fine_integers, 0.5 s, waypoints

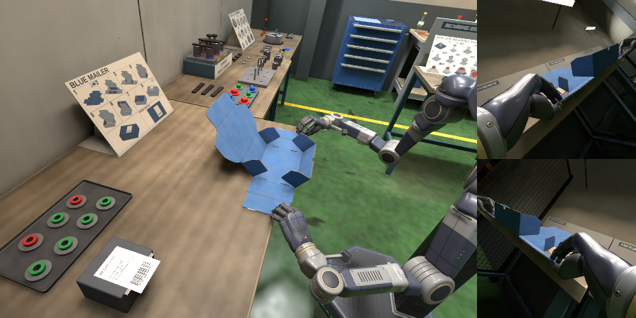R 537 -257 857, 55 66 -52, 32 40 86, 2, tips 16 39 123, 23 55 125, 4 57 126, -12 54 122, -28 52 109. L 535 258 857, 56 -65 -52, -33 40 -86, 2, tips 15 -40 123, 21 -56 125, 4 -58 125, -13 -55 122, -28 -54 109. Base. Camera 541 832 1481, 20 -77 -61, -95 -31 8
53670,-25740,85677,8317,23261,13096,185,1572,3898,12339,2270,5483,12485,427,5683,12562,-1232,5395,12223,-2766,5183,10945,53500,25775,85671,-8458,23220,-13039,166,1528,-4044,12315,2132,-5614,12483,415,-5807,12534,-1271,-5548,12187,-2793,-5420,10930,0,0,0

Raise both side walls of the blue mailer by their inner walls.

53679,-25569,86387,8346,23629,12477,0,1869,6647,11094,2038,4070,11857,471,4568,12070,-1122,4630,11873,-2756,5179,10945,53514,25523,86533,-8467,23560,-12456,0,1892,-6554,11116,2005,-4152,11821,467,-4761,12046,-1186,-4887,11940,-2790,-5429,10863,-3,1,1
